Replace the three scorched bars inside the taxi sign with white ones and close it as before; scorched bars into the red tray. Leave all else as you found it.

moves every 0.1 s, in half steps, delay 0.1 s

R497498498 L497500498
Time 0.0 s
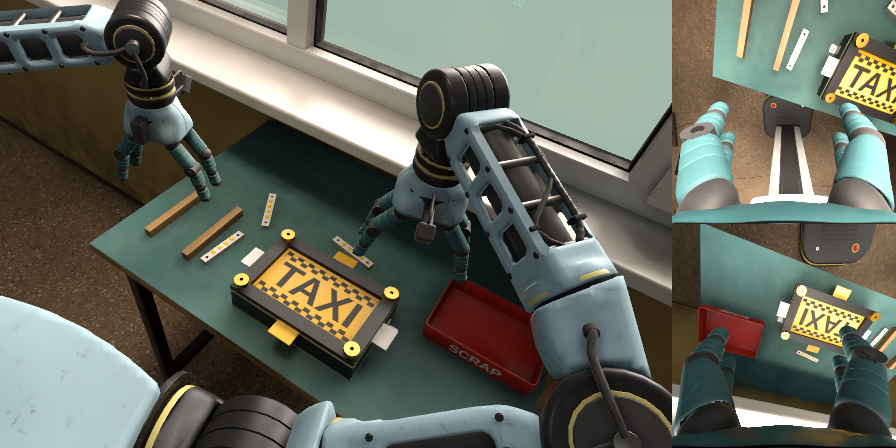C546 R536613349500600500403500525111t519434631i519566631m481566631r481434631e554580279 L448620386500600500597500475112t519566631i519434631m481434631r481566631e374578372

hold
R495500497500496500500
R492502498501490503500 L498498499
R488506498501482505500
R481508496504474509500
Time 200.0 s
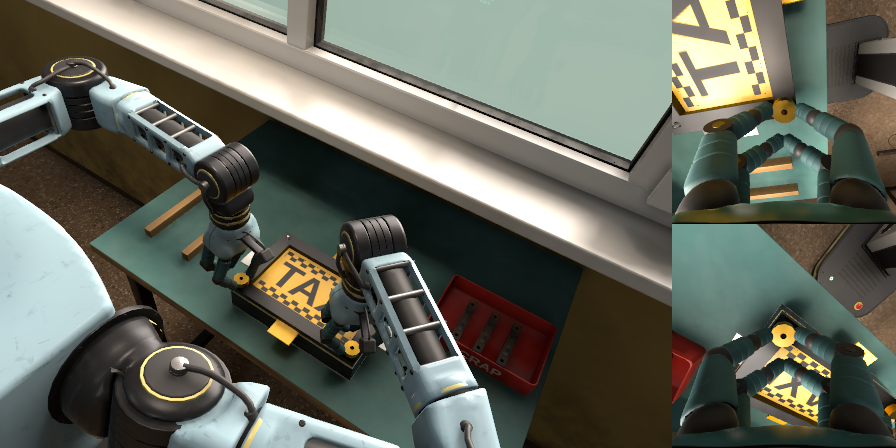C546 R522663346500600500400500503018t518482629i519517630m481505625r481495625e537611272 L473663376499600500423500437019t519518630i519483631m481495626r481505626e408608417

R517496487501648498500 L520496502498646499500
R513496485500638500500 L520496497500638500500
R507496488500598500500 L514496496500596500500
L505496496501550498500
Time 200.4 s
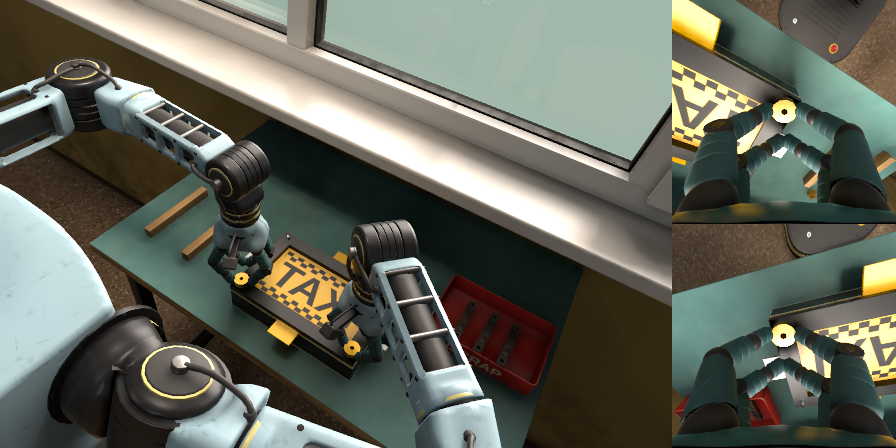C546 R525663345500600500438500579018t519482630i519517630m481505625r481495625e537611269 L476663377500600500402500519019t519518630i519483631m481495626r481505626e410608416

hold
Lt499478490i500534480m500519488r500482488
hold
Rt500519492i500470483m500482489r500518489 Lt500483494i500527487m500514492r500486492
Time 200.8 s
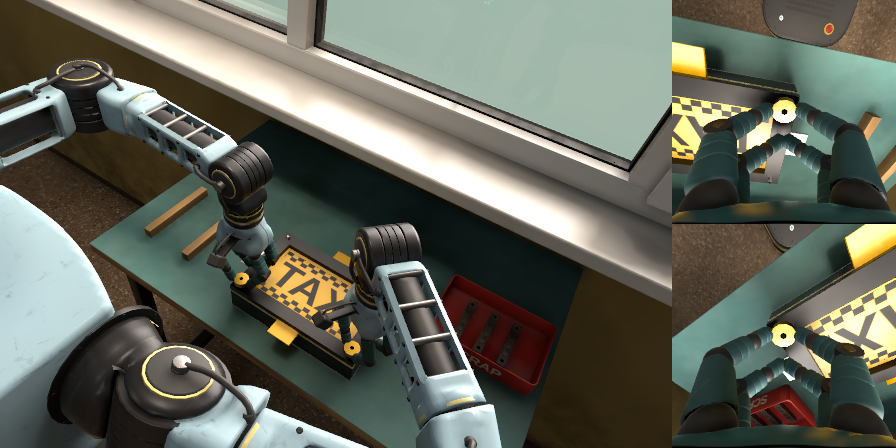C546 R526663344500600500457500590018t519482630i519517630m481505625r481495625e536610268 L477663376500600500408500540019t519518630i519483630m481495626r481505626e411607415

R498494499500498500500t500507498i500489496m500494497r500506497 L497496501500496500500t500494498i500510496m500505497r500495497
R497494501500496500500t500499500i500501500m500501500r500499500 L497494501500494500500t501501500i500499500m500499500r500501500
R497492501500490500500t500497500i500503500m500503500r500497500 L496494500500490500500t500503500i500497500m500497500r500503500
R495492501500478500500t500495500i500504500m500504500r500496500e503494506 L493494501500478500500t500504500i500495500m500495501r500505501
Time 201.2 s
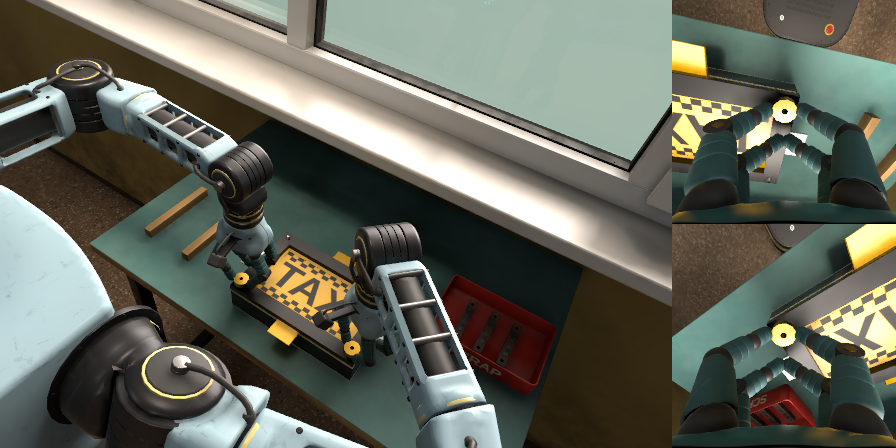C546 R526663344500600500456500590021t519481630i519518631m481506626r481494626e536610268 L477663376500600500408500539021t519519630i519482631m481494626r481506626e411607415

R492494507498440499500t500493500i500506500m500512503r500488503 L487496502500440500500t500507500i500493500m500488503r500512503
R486498513498398499500t500495501m500514504r500486504 L481498501500398500500t500504500i500495500m500486504r500514504
R480500514499368502500t500499501m500513504r500487504 L478498499498368499500m500488503r500513503
R478500510499358502500m500509502r500491502 L475500495498358499500m500492502r500508502
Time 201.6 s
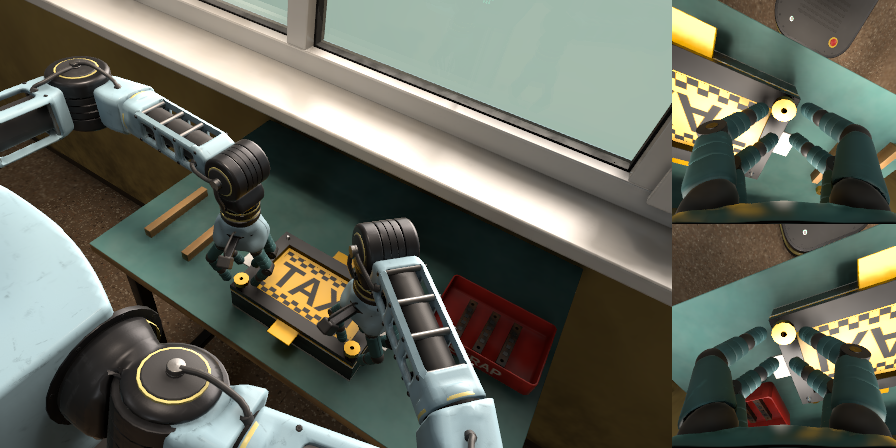C546 R525662345501600500430500571033t519474630i519524631m481516628r481484628e537610270 L476662377500600501400500508034t519526630i519475631m481484629r481516629e410607416

R475498504500354500500t499501500m500505501r500495501 L477498492500354500500m500495501r500505501
R475498500500354500500m500503501r500497501 L478498485500354500500t500500501m500497501
R475498495500354500500 L483498481500354500500
R477498492500354500500t500499500 L487500479500354500500
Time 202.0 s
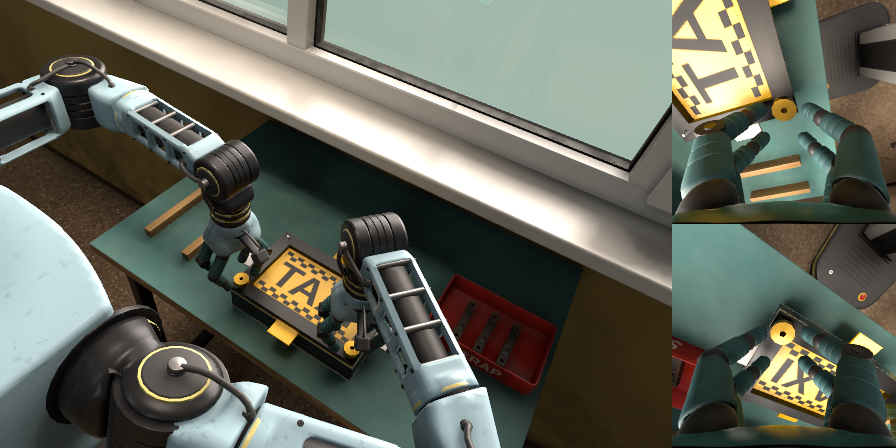C546 R521662346500600500400500492034t518475631i519525631m481524631r481476631e538611272 L472662375500600500430500429035t519526631i519475631m481476631r481524631e408607417

R477498487500354500500 L492500477500354500500
R482498483500356500500 L497500477500354500500
R487498479500356500500 L502498476500356500500
R491498476500354500500 L506498478500356500500
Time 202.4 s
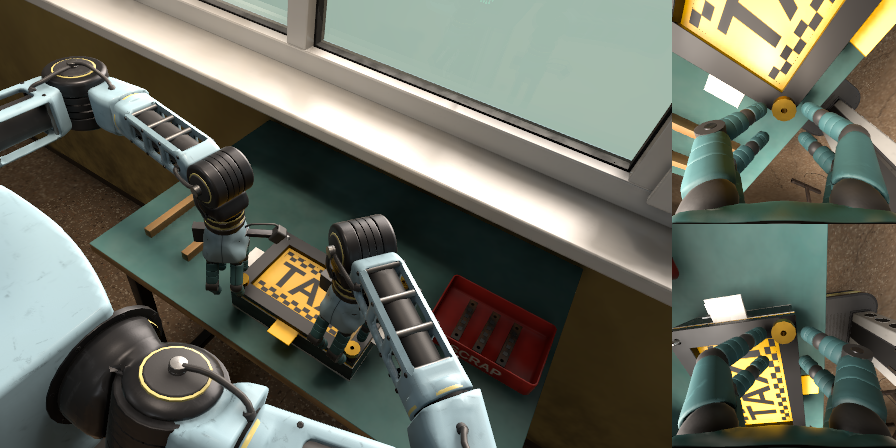C546 R518662345500600500443500418035t518474631i519525631m481525631r481475631e537611271 L471662372500600500511500401035t519526631i519475631m481475631r481525631e409608416

R495500476500354500500 L511498481500354500500
R499500477500354500500 L515500486501354498500
R506498478500354500500 L518500489501354498500
R511498481500354500500 L520500493501354498500
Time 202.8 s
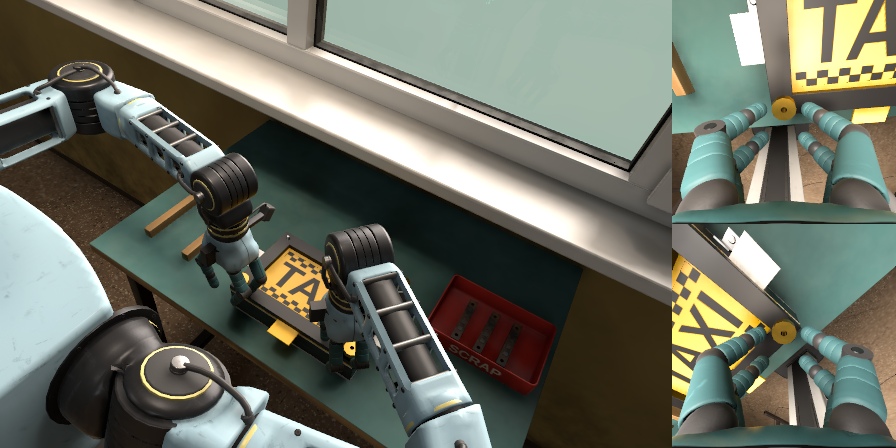C546 R517662341500600500528500404035t518474631i519525631m481525631r481475631e536610267 L473662368500600500584500446035t519526631i519475631m481475631r481525631e412608414

R516498484498354499500 L520498497500354500500
R519498488498354499500 L520498502500356500500
R520498493498354499500 L518498508500356500500
R520498497499356502500 L515500513501356498500
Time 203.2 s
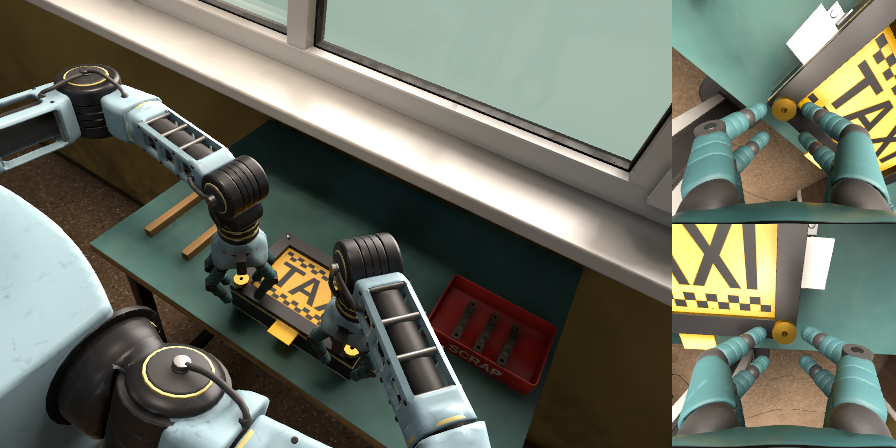C546 R520662338500600500592500461035t518474631i519525631m481525631r481475631e534608263 L477662368500600500595500531035t519526631i519475631m481475631r481525631e415608412

R520498502499354502500 L513500517501354498500
R519500506500354500500 L510500519501354498500
R516500512500354500500 L504500521500354500500
R514500515500354500500 L499500522500354500500
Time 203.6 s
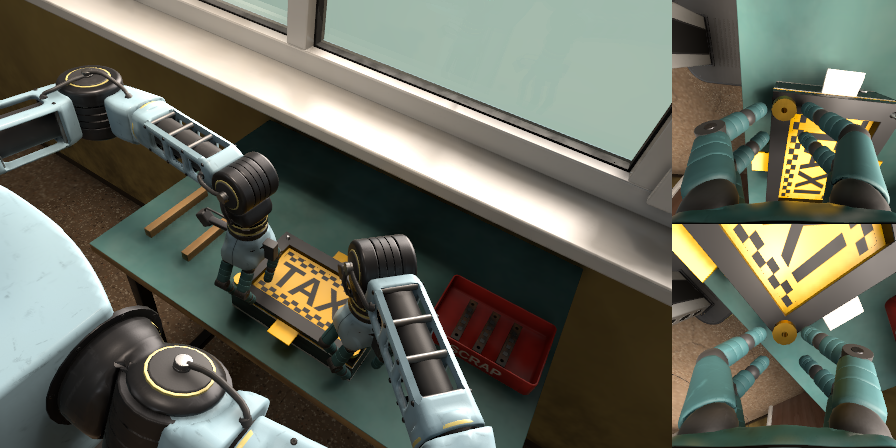C546 R524662338500600500588500547035t518474631i519525631m481525631r481475631e534608262 L480662370500600500537500593035t519526631i519475631m481475631r481525631e416608412

R510502519500354500500 L493502524500354500500
R505502519500362500500e509502521 L490502522500364500500e493502508
R501502514500404500500 L490502513500404500500e489508507
hold
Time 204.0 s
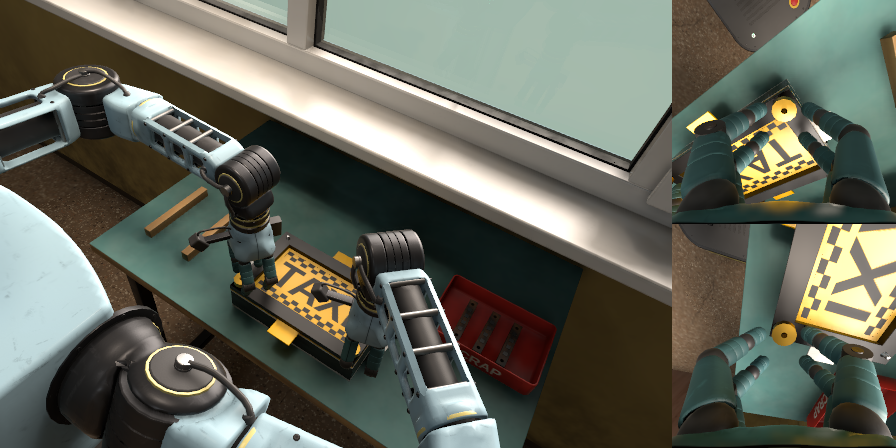C546 R526662341500600500520500598035t518474631i519525631m481525631r481475631e535609265 L480663374500600500452500588035t519526631i519475631m481475631r481525631e414609413

hold
hold
R498498499501500498500
hold
